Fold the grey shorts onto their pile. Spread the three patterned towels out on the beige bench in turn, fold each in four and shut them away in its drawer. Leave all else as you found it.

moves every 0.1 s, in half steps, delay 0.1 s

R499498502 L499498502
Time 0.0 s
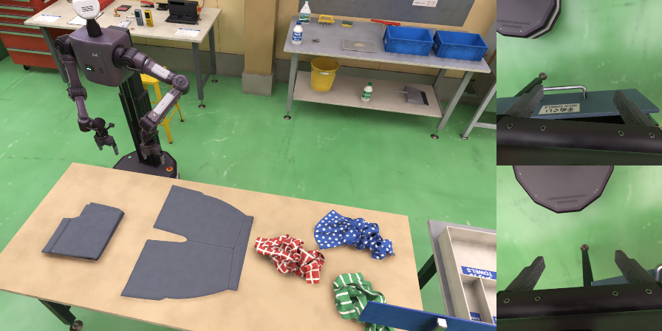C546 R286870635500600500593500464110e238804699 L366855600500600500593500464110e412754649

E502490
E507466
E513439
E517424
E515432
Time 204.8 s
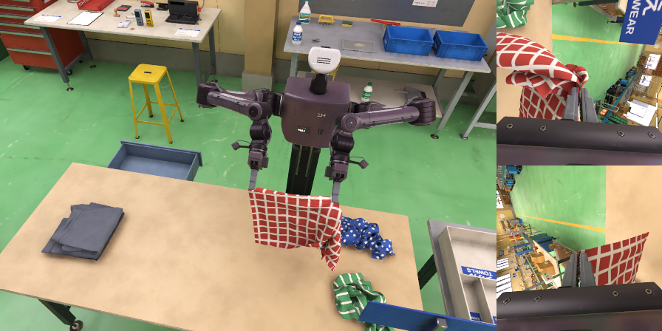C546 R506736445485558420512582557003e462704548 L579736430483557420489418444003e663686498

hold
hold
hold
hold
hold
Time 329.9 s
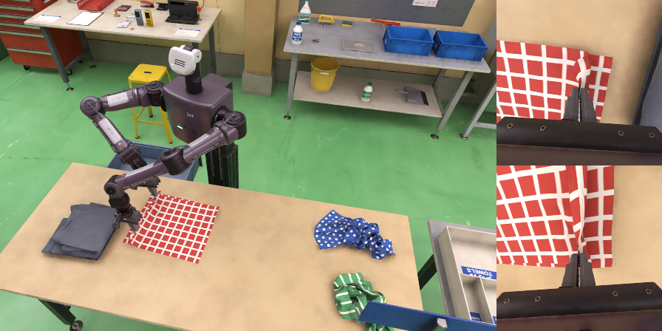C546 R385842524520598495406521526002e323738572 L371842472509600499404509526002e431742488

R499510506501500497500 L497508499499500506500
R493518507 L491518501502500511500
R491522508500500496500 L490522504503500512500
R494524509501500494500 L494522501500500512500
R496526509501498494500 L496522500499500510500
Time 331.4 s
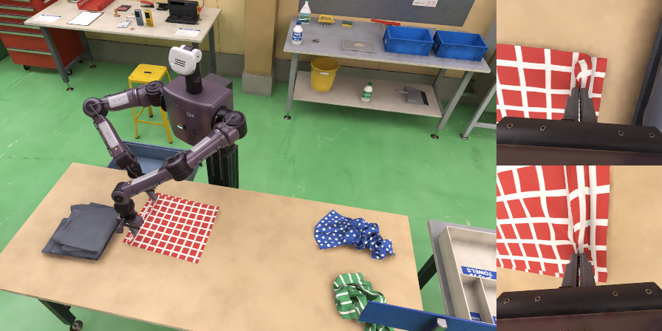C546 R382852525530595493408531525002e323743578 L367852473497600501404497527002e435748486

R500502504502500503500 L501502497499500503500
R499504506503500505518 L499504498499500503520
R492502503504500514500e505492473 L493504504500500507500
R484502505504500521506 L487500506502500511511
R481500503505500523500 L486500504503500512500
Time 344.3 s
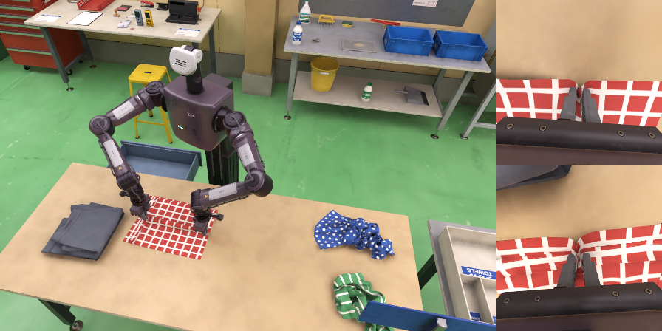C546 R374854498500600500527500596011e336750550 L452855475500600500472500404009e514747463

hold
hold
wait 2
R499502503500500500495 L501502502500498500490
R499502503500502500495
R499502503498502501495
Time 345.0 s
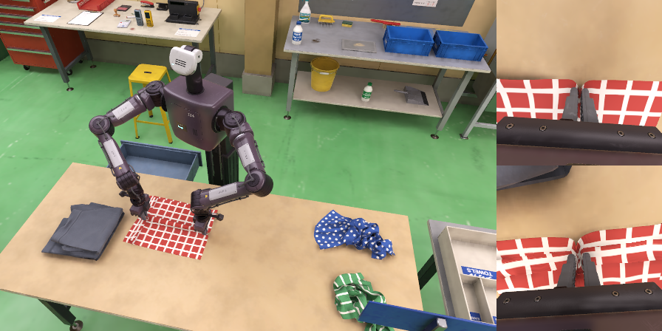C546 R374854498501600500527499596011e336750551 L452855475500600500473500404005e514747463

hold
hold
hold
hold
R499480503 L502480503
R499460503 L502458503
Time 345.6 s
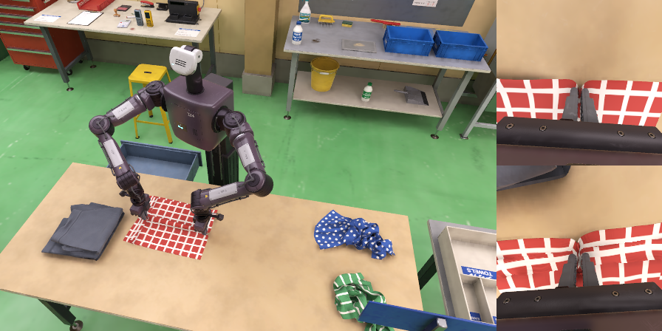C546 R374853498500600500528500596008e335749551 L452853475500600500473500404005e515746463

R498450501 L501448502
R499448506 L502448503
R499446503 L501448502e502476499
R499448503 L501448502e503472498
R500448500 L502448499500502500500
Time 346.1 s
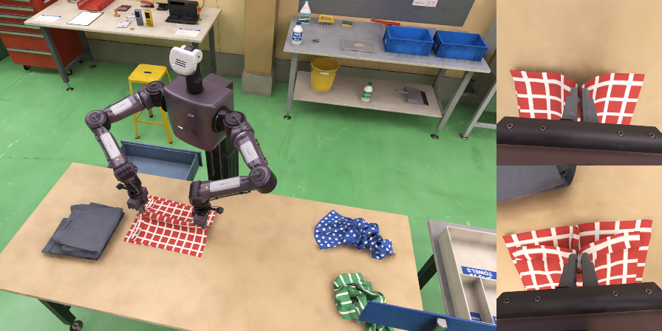C546 R373839498500600499528501596008e332742553 L452839475500600500473500404005e518739464

R503448501503502501500e499458494 L502446499500504500500
R504448502503504501500e503448486 L502446496501504497500
R504446500500504500500e502448492 L502446492499504498500e503470498
R504446500500504500500e504450495 L501446490500504500500e502456499
R504446500500504500500e506448494 L501446487500504500500e501448502
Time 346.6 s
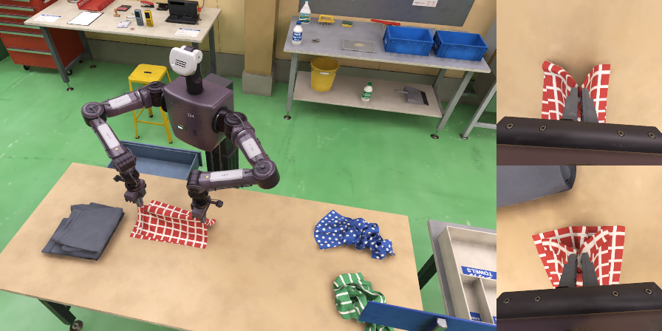C546 R374825497500600500530500595008e332732552 L452826473500600500469500405005e521734464

R507446500500504500500e508448495 L502446485500504500500e502448503
R508444497500504500500e511446495 L501444483500504500500e503456505
R510444496500504500500e516440495 L502444480500504500500e501458506
R508448497500504500500e518440496 L503448482500504500500e501458509
R504468500e512462497 L503468489e497472507
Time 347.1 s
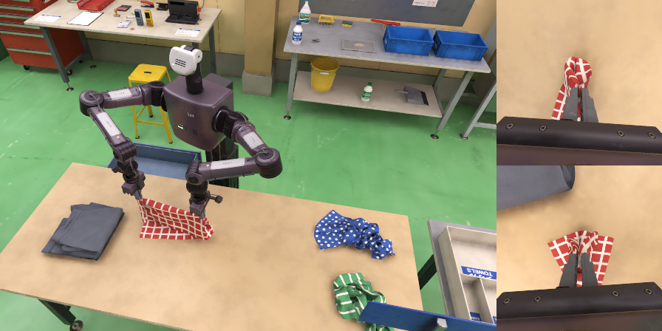C546 R376810496500600500534500594007e334717551 L453811468500600500466500406005e523721466

R501490502 L502490499
L498498501
hold
hold
hold
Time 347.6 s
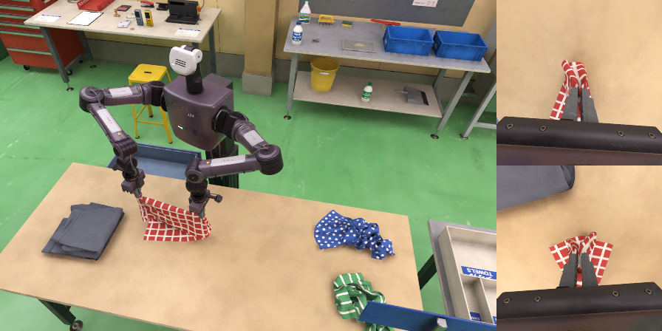C546 R377808495500600500535500594007e336711551 L453808467500600500465500406005e523717467

R500498504
R499498506
hold
R499500503
hold
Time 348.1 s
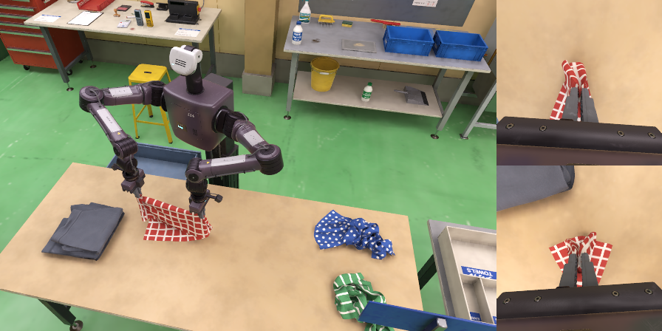C546 R377808496500600500535500594007e336711552 L453808467500600500465500406005e523717467

hold
hold
hold
hold
hold
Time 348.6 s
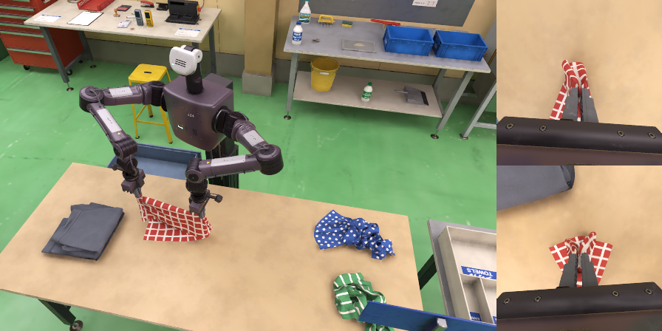C546 R377808496500600500535500594007e336712551 L453808467500600500465500406005e523717467

hold
hold
hold
hold
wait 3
R510530482 L505536490
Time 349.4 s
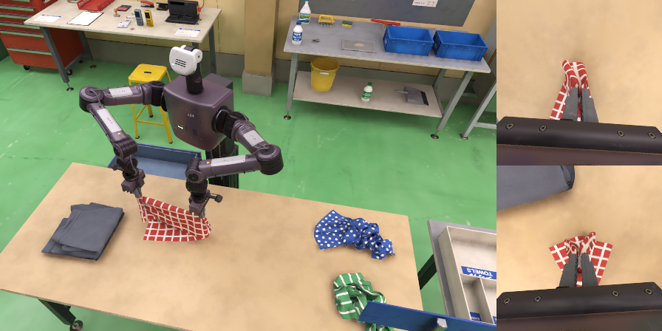C546 R377808496500600500535500594007e336712551 L453808467500600500465500406005e523717467

R519560462 L511572476
R522570453 L511582469
R520562449 L510572468500500500500
R516558450 L510562470
R512554448 L508554471e489532493
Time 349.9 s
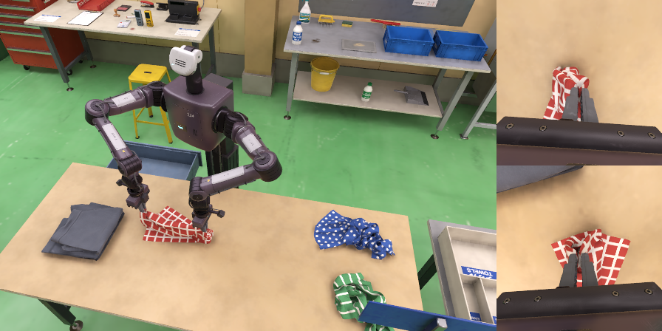C546 R381824484500600501535499594007e343720540 L456826459500600500465501406005e522724465

R510552441e555536452 L507548470
R510552437 L506546465
R507546439 L505542466
R504540446 L505536471
R501528460 L503524479
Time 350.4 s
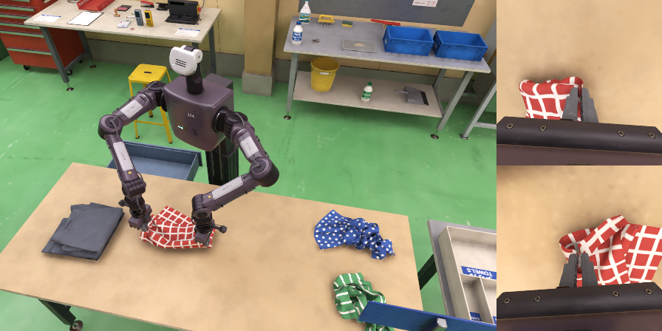C546 R384838467500600500535500594007e357731528 L457840449500600500465500406005e519730463

R501516476500500500507 L503514489500500500510
R501506490 L501506494500500500509
R499500498498500501520 L502500499500500500522
R498498501 L500496500
R498496501499500498514 L500496500497500499536
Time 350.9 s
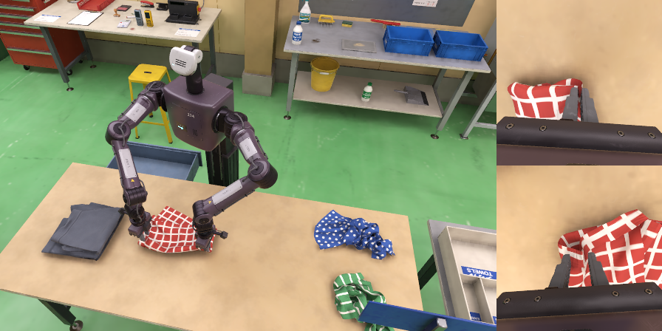C546 R384842461500600500535500594027e365736524 L458843446500600501465501406012e517732463

L501496502
R498496504 L502494503500500500500
R499492510 L504490502498500501500
R497488518 L509486504496500500500e516502507
R493482530 L517476508496500500500
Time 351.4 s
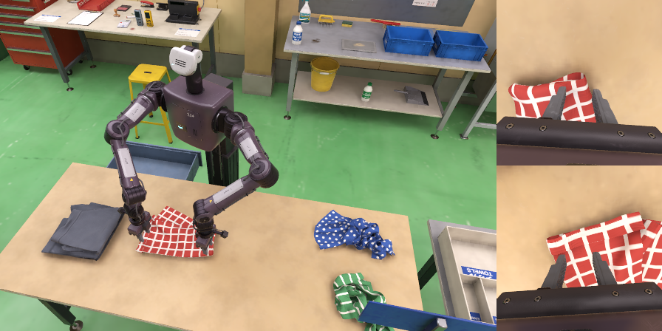C546 R384840463500600500535500594040e362735525 L459841446500600498465498406041e520731464

R493476542 L524468511496500500500
R492470555 L529460512496500500500
R487464565 L534452516496500500500
R485460573e446464541 L539446518496500500500
R485456581e447462547 L543442520496500500500
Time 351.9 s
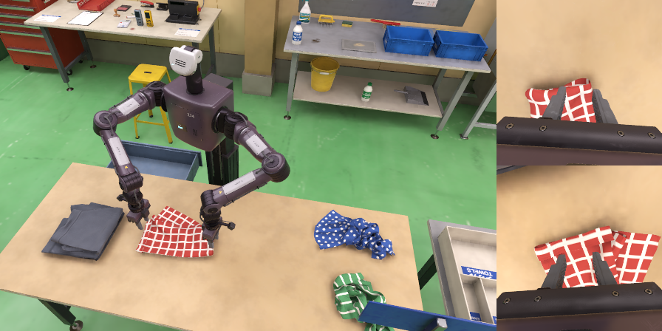C546 R381832478500600500535500594040e348726535 L468830449499600494465494407041e533729471

R484452588e447464555 L547436522496500500500
R485454585 L547438522496500500500
R491470553 L530460514
R496490519
hold
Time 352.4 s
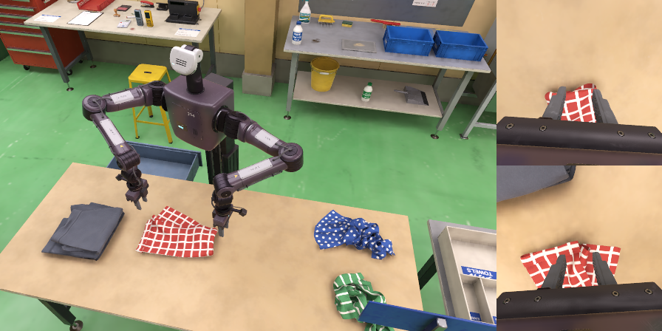C546 R378823494500600500535500594040e337720546 L477818454498600491465491407041e545730482

hold
hold
hold
R500498507 L500494507
L500494507
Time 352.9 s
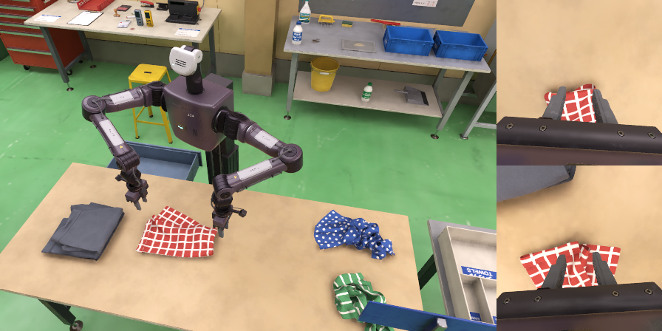C546 R378823494501600500535500594040e337720546 L477818453499600491465491407041e545730481

R499498503
hold
hold
hold
R519518519500506500500
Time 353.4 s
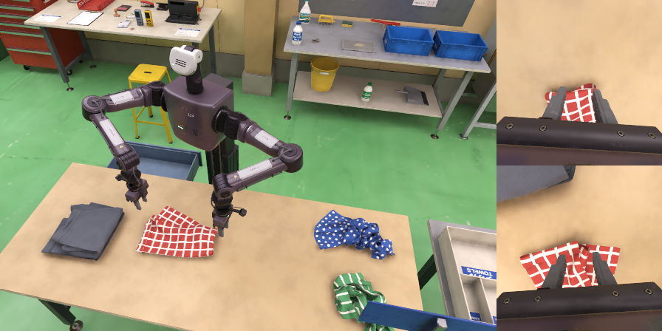C546 R378823494501600500535500594040e337720546 L477818453499600491465491407041e545730482

R537538533500510500500
R545546538500510500500
R544544536498510501497
R544544536498510501500
R544544536500510500500e514530482
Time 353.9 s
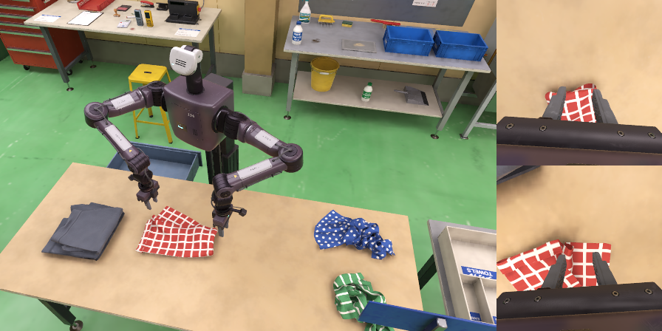C546 R388833502500600500543500590040e339727544 L477818453499600491465491407041e545730482

R544544536500510500500e518530479
R541540536500510500500
R524524523
R508506509
R499498503
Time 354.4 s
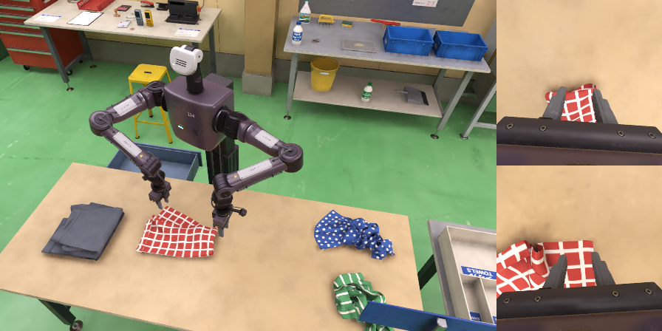C546 R398843509500600500549500587037e343735539 L477818453499600491465491407041e545729481

hold
hold
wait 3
R499500498
hold
hold
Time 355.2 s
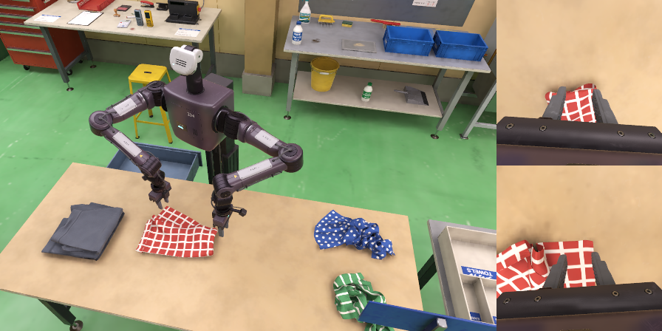C546 R398843509500600500549500587037e343735539 L477818453499600491465491407041e545729481

hold
R503524505
R507546507
R507546507
R504536507
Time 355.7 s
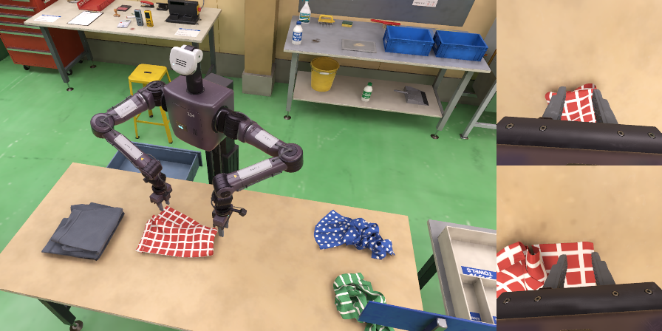C546 R398848509500600500549500587037e344738538 L477818453499600491465491407041e545729481

R502524503
R502514503
R499508503
R499506503
R499504503500500500497
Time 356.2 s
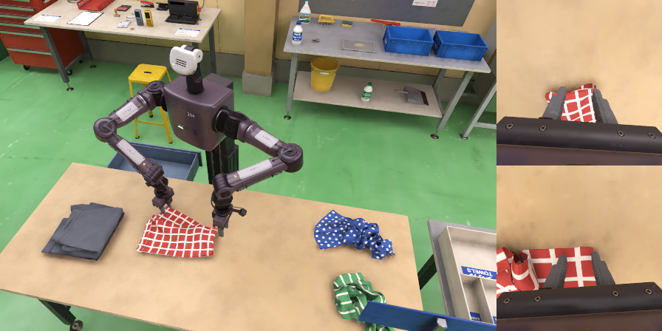C546 R399855509500600500549500587037e345743538 L477818453499600491465491407041e545729481

R499502503500500500496
R499502503500500500508
hold
hold
hold
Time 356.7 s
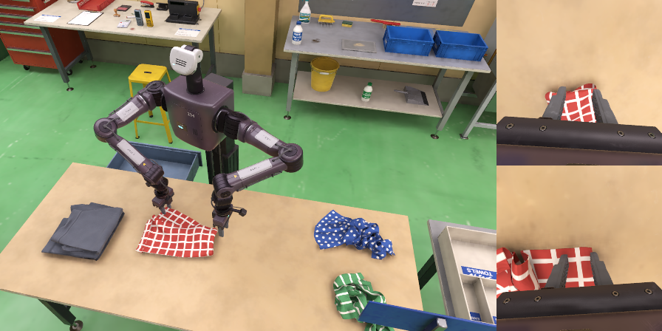C546 R399855509500600500549500587034e345743538 L477818453499600491465491407041e545729481

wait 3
R499502503500500500497
hold
hold
R499502503499500498508
R499502503499500498497
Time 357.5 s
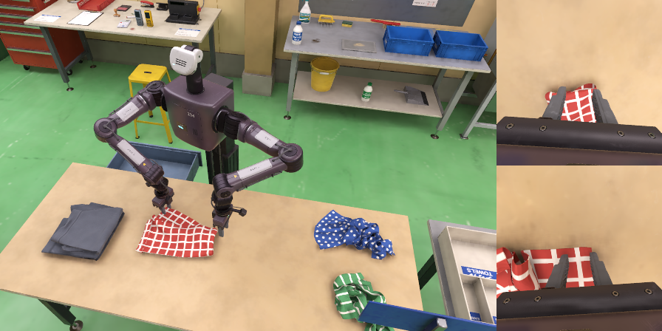C546 R399855509500600500549500587032e345743538 L477818453499600491465491407041e545729481

hold
hold
R499502503500500500508
hold
R498502504500500500497
hold
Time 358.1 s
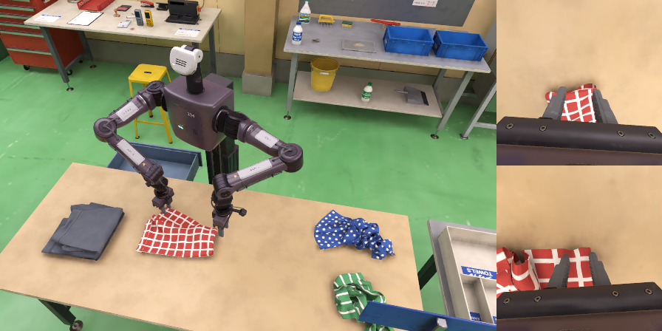C546 R399855509500600500549500587031e345743538 L477818453499600491465491407041e545729481

hold
hold
R499502503500502500497
hold
R499502503500500500497
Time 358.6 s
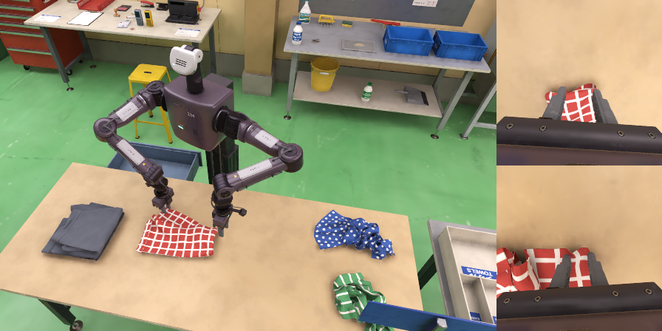C546 R399855509500600500549500587025e345743538 L477818453499600491465491407041e545729481

hold
R498502504500500500497
hold
R500502504500500500497
hold
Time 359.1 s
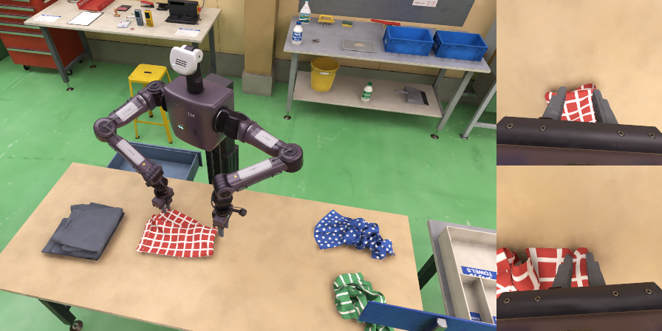C546 R399855509500600500549500587018e345743538 L477818453499600491465491407041e545729481

R499502503500500500497
hold
R498502504500500500497
hold
R498502504500500500497
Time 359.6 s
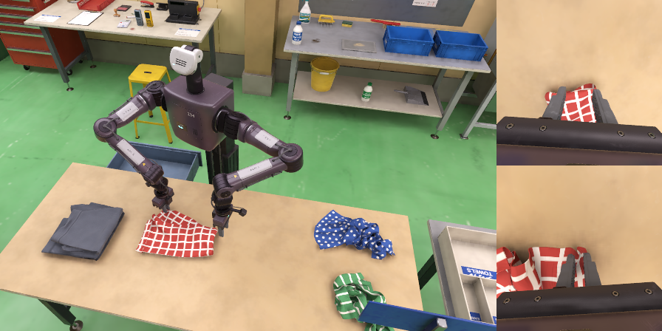C546 R399855509500600500549500587012e345743538 L477818453499600491465491407041e545729481

hold
R499502503500500500497
hold
R500502504500502500497
Re504496495
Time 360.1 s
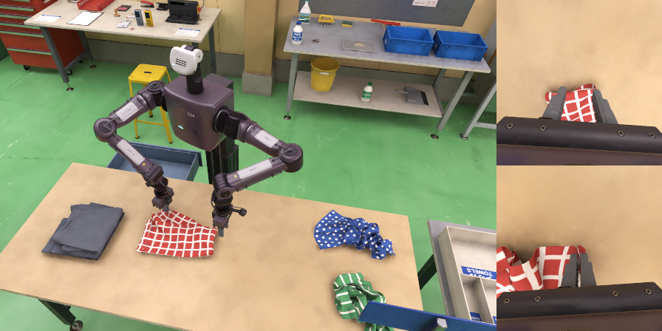C546 R399855509500600500549500587002e345743538 L477818453499600491465491407041e545729481

hold
hold
hold
R498502504502500499508
hold
R499502503500500500490
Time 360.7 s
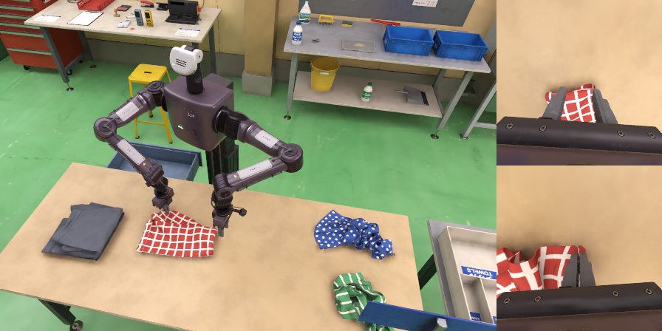C546 R399855509500600500549500587002e345742538 L477818453499600491465491407041e545730481

hold
hold
hold
hold
hold
R499466494493500504500 L518496510
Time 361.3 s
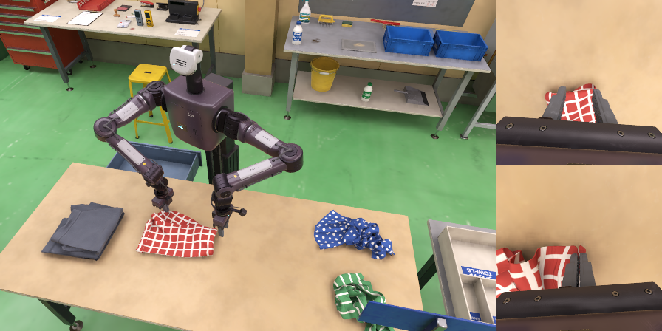C546 R399855509500600500550500587002e345742538 L477818453499600491465491407041e545730481

R498428485488500507500 L537494517
R500414481486500509500 L543492520
R502414480485498510500e503444493 L543492520
R501416478485500510500 L538492519
R499416479486500509500 L534492516
